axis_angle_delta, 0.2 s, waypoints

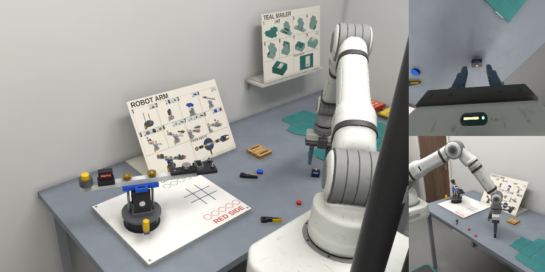R 440 -462 64, 1 1 -100, -77 -64 -1, 44. Base. Camera -296 705 827, 68 -57 -45, -63 -77 2

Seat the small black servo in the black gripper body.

position: 0.0 0.0 -1.4; rotation: -0.59 0.81 0.01 0.4
base: 0.0 0.0 0.0
